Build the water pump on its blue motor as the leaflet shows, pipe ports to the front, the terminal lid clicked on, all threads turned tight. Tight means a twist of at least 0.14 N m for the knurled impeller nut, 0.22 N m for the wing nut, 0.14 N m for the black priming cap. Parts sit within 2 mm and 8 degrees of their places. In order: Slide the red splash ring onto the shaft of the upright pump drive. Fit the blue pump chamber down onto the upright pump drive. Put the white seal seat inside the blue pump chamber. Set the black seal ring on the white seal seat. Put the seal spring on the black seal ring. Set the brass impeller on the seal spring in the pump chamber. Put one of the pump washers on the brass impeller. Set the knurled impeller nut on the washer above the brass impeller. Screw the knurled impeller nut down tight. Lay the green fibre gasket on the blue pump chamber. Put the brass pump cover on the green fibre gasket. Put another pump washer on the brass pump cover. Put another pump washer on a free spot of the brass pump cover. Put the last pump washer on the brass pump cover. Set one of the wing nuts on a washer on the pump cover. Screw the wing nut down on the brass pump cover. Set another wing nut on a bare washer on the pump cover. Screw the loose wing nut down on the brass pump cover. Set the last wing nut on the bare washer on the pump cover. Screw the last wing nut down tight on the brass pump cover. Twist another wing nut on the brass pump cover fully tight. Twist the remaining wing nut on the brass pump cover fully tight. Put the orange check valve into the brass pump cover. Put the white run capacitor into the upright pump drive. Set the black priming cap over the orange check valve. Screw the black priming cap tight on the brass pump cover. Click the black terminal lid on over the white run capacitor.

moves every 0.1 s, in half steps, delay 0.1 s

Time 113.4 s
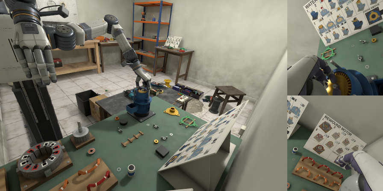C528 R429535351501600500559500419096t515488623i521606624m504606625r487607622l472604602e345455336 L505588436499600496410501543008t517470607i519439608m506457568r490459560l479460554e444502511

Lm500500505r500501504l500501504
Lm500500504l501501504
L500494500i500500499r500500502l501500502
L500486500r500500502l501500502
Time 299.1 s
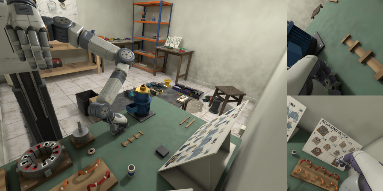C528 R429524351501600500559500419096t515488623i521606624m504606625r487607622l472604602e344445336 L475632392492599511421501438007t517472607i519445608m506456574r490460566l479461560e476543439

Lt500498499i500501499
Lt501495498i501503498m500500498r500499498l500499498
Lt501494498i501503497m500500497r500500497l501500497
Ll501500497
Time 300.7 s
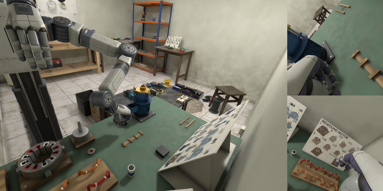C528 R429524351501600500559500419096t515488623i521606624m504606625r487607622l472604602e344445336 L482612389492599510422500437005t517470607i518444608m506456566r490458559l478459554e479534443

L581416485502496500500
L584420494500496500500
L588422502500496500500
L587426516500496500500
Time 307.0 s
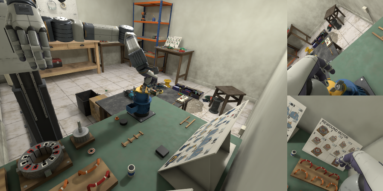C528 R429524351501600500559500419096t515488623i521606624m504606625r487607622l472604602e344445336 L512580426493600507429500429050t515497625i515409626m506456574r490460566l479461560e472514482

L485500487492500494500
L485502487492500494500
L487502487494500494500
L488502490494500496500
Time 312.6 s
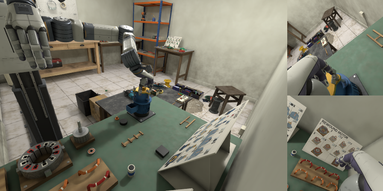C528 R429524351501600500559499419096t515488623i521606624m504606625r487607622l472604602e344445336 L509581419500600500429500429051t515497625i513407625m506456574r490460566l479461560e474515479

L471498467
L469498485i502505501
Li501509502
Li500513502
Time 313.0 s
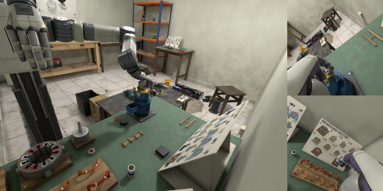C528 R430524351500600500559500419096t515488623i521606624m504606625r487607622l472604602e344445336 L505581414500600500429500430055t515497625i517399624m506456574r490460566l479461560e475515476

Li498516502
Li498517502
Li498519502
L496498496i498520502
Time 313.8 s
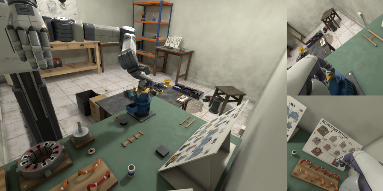C528 R430524351500600500559500419096t515488623i521606624m504606625r487607622l472604602e344445336 L507581416500600500429500430049t515497625i516410626m506456574r490460566l479461560e474515478

L500472508
L489470514i498511499
L479474523i498508499
L477486531i499505499
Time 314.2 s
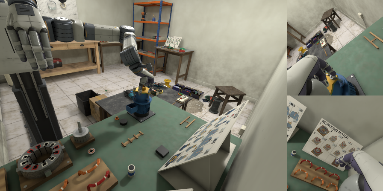C528 R430524351500600500559500419096t515488623i521606624m504606625r487607622l472604602e344445336 L507577418500600500429500430044t515497625i514420626m506456574r490460566l479461560e473513481

L489494524i500492500
L498500510i501488500
Li501489500
Li501494500
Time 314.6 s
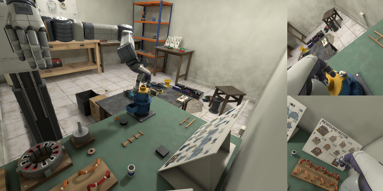C528 R429524351501600500559500419096t515488623i521606624m504606625r487607622l472604602e344445336 L505576422500600500429500430047t515497625i514414625m506456574r490460566l479461560e471512484

hold
L500498500i500499500
hold
hold
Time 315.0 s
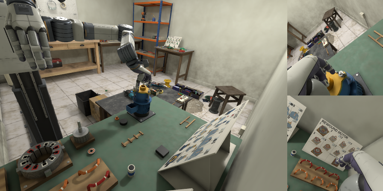C528 R429524351501600500559500419096t515488623i521606624m504606625r487607622l472604602e344445336 L505575422500600500429500430049t515497625i515410625m506456574r490460566l479461560e471512484

L502500500
hold
hold
L496498500
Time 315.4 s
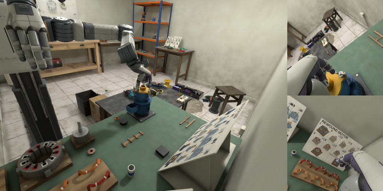C528 R429524351501600500559500419096t515488623i521606624m504606625r487607622l472604602e344445336 L505575422500600500429500430049t515497625i515410625m506456574r490460566l479461560e471512484

L484500491
L471504485
L473516485
L486524493
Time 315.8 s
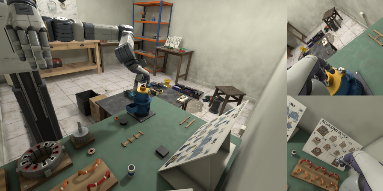C528 R429524351501600500559500419096t515488623i521606624m504606625r487607622l472604602e344445336 L501576420500600500429500430049t515497625i515410625m506456574r490460566l479461560e472513482

L498528500
L502524502
L506516508
L507506512
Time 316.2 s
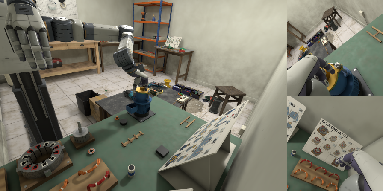C528 R429524351501600500559500419096t515488623i521606624m504606625r487607622l472604602e344445336 L501581420500600500429500430049t515497625i515410625m506456574r490460566l479461560e472514482

hold
hold
hold
L502500500
hold
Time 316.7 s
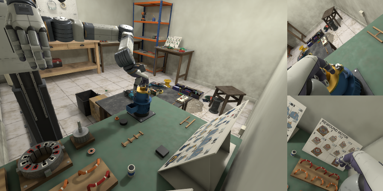C528 R429524351501600500559500419096t515488623i521606624m504606625r487607622l472604602e344445336 L501581421500600500429500430049t515497625i515410625m506456574r490460566l479461560e472513483

L502500502
L506500504
L510500506
L510500506
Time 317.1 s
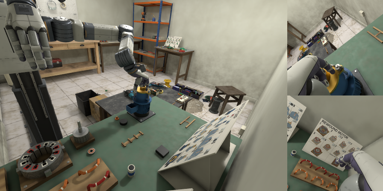C528 R429524351501600500559500419096t515488623i521606624m504606625r487607622l472604602e344445336 L502581422500600500429500430049t515497625i515410625m506456574r490460566l479461560e472513483

L510500506
L510500504
L512500504i500497500
L512502502i501495500
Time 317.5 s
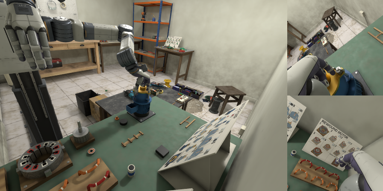C528 R429524351501600500559500419096t515488623i521606624m504606625r487607622l472604602e344445336 L504581422500600500429500430047t515497625i514414626m506456574r490460566l479461560e471513484

L516502503i501493500
L516502501i502491499
L518502499i502488499
L520502497i503486499
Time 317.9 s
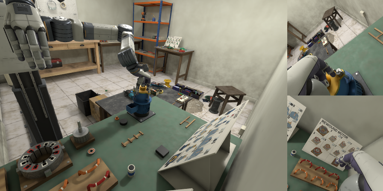C528 R429524351501600500559499419096t515488623i521606624m504606625r487607622l472604602e344445336 L505581423500600500429500429045t515497625i513418626m506456574r490460566l479461560e471513484

L522502495i504484498
L522502493i505483498
L524502491i506482498
L524502489i506481498
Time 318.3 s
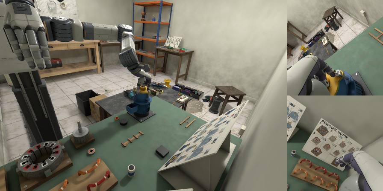C528 R428524351501600500559499419096t515488623i521606624m504606625r487607622l472604602e344445336 L506581422499600501430500429046t515497625i513416626m506456574r490460566l479461560e472514482

L527502487i507480497
L506506500500500500500i508480497
Li509480497
Li509482497
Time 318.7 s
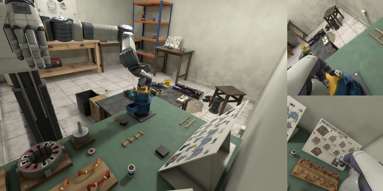C528 R429524351501600500559499419096t515488623i521606624m504606625r487607622l472604602e344445336 L505581422499600501431500427050t515497625i515409625m506456574r490460566l479461560e472514482

Li508485497
hold
hold
L512502501
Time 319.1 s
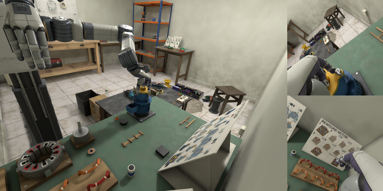C528 R428524351501600500559499419096t515488623i521606624m504606625r487607622l472604602e344445336 L505581422499600501431500427050t515497625i516408625m506456574r490460566l479461560e472514482

L508500500
L506494500
L506486502i505487498
L508476502i504488498
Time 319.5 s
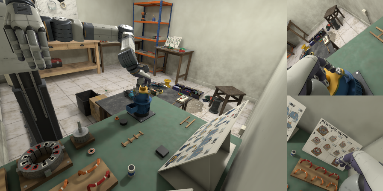C528 R429524351501600500559500419096t515488623i521606624m504606625r487607622l472604602e344445336 L504581422499600501431500428051t515497625i517406625m506456574r490460566l479461560e472513483

L508470500500506500500i503491498
L506466506500518500500i503494499
L497466520500534500500i497507501
L494470542498548500500i495511502
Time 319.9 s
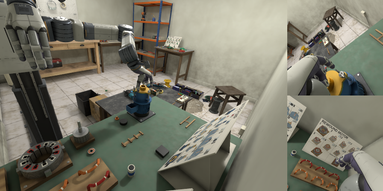C528 R430524350500600500559500419096t515488623i521606624m504606625r487607622l472604602e344445336 L505575423499600501426500433056t515497625i520397623m506456574r490460566l479461560e469511487

L490476560498558500500i495511502
L489486570498562500500
L491492572498562500500e398462594
L491500570498562500500i500501500e390464585
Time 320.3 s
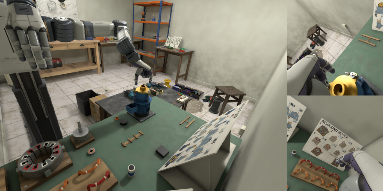C528 R429524351501600500559500419096t515488623i521606624m504606625r487607622l472604602e344445336 L503571435499600501406499466050t515497625i515409626m506456574r490460566l479461560e453504506

L491506568498562500500e389464575
L489512568498562500500
L491516564498556500500
L494522550500548500500
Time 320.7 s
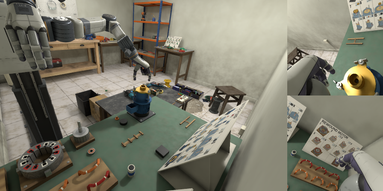C528 R429524351501600500559500419096t515488623i521606624m504606625r487607622l472604602e344445336 L502572448499600500400499507050t515497625i515409626m506456574r490460566l479461560e433497518

L499524532500538500500
L499518514498522500500
hold
hold
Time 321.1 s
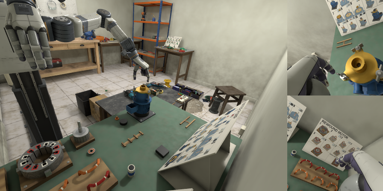C528 R429524351501600500559500419096t515488623i521606624m504606625r487607622l472604602e344445336 L501576454500600500404500529050t515497625i515409626m506456574r490460566l479461560e429493519

hold
hold
hold
hold
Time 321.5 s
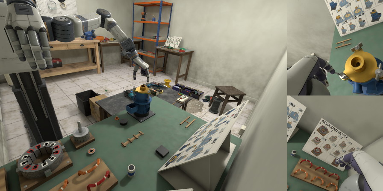C528 R429524351501600500559500419096t515488623i521606624m504606625r487607622l472604602e344445336 L501576454500600500404500529050t515497625i515409626m506456574r490460566l479461560e429493519

hold
L500502500
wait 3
L480498509502498500500
L461498516
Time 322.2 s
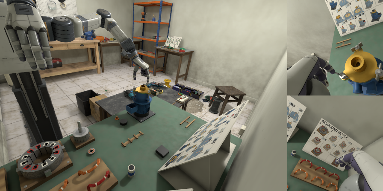C528 R429524351500600500559500419096t515488623i521606624m504606625r487607622l472604602e344445336 L500576454499600500404500528050t515497625i515409626m506456574r490460566l479461560e428493519

L465508517
L484522507500498498500
L498528500
L502526498e506520502
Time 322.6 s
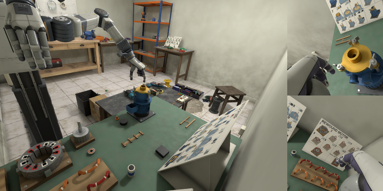C528 R429524351501600500559500419096t515488623i521606624m504606625r487607622l472604602e344445336 L495579456501600501404500527050t515497625i515409626m506456574r490460566l479461560e425494521

L510516498e510514498
L514506499e512508497
Le510500496
hold
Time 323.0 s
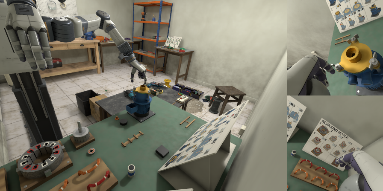C528 R429524351501600500559500419096t515488623i521606624m504606625r487607622l472604602e344445336 L498581456500600501404500527050t515497625i515409626m506456574r490460566l479461560e427496520

hold
hold
hold
L502500498
L506500496
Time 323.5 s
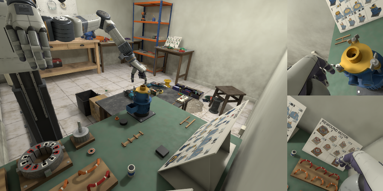C528 R429524351501600500559500419096t515488623i521606624m504606625r487607622l472604602e345445336 L498581456500600501404500527050t515497625i515409626m506456574r490460566l479461560e427496520

L510500494
L510500494
L510500494
L508500492
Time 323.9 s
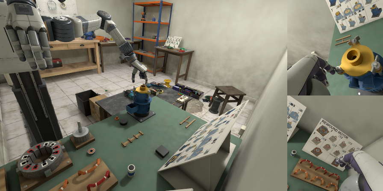C528 R429524351501600500559500419096t515488623i521606624m504606625r487607622l472604602e345445336 L499581455500600501404500527048t515497625i515412626m506456574r490460566l479461560e429496520

L508500490
L508500488i500495499
L509500486i501494499
L509500484i501491499
